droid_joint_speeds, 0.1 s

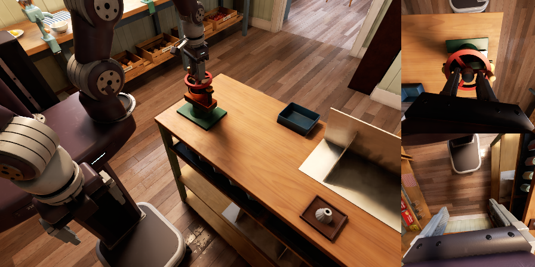R joints -38 7 14 125 0 34 38, 286 -9 265, 0 0 -100, 0 100 0, 94. L joints 91 23 15 112 -1 29 -16, 55 547 209, 0 1 -100, -96 27 1, 38. Torso joints 857. Base. Camera 579 22 693, -48 46 -75, 75 66 -7

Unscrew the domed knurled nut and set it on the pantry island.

[0.00, 0.00, 0.00, 0.00, 0.00, 0.00, 0.00, 0.00, 0.02, -0.03, 0.03, 0.00, 0.07, -0.02, -2.28, 0.59, 0.000, 0.000, 0.000, 0.00]
